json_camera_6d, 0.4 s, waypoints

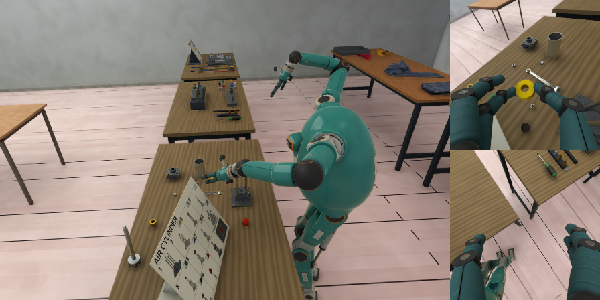R 319 -366 1773, -33 69 65, 48 -46 74, 126, tips 0 -75 146, 12 74 147, -12 74 147. L -60 128 1294, -60 24 76, 76 -15 64, 36, tips 0 23 147, 12 -41 146, -12 -20 148. Base. Camera 940, -3 -86 -51
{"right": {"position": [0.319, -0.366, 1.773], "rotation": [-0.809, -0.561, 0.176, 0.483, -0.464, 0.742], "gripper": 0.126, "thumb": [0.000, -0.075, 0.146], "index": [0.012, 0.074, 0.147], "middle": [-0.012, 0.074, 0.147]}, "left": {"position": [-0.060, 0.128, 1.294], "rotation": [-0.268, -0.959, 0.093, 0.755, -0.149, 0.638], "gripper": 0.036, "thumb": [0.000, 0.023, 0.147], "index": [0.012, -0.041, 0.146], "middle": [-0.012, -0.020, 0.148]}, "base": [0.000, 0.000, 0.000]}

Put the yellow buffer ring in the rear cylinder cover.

{"right": {"position": [0.319, -0.366, 1.773], "rotation": [-0.809, -0.561, 0.176, 0.483, -0.465, 0.742], "gripper": 0.126, "thumb": [0.000, -0.075, 0.146], "index": [0.012, 0.074, 0.147], "middle": [-0.012, 0.074, 0.147]}, "left": {"position": [0.031, 0.085, 1.290], "rotation": [0.025, -0.992, 0.126, 0.965, 0.056, 0.255], "gripper": 0.021, "thumb": [0.000, 0.016, 0.145], "index": [0.012, -0.041, 0.147], "middle": [-0.012, -0.005, 0.143]}, "base": [0.000, 0.000, 0.000]}
